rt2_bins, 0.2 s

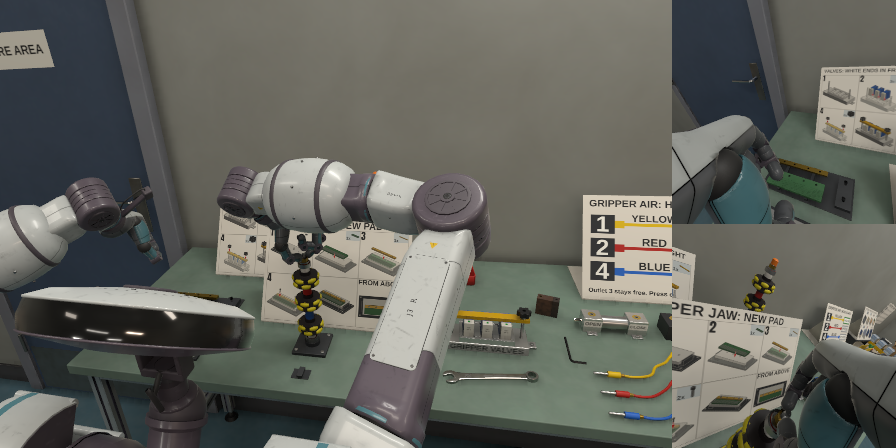R 728 6 261, 7 -5 -100, 65 -76 8, 2, tips 23 42 134, 27 73 137, 9 55 79. L 670 372 279, 24 -27 -93, -75 -66 0, 15, tips 24 -33 133, 26 -83 136, 9 -54 93. Base. Camera -213 -333 798, 88 24 -41, 23 -97 -6

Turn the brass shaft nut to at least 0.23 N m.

0 128 128 128 128 129 88 255 128 128 128 128 128 128 128 128 128 128 128 128 128 128 128 222 128 128 128 128 128 128 128 128 128 128 128 128
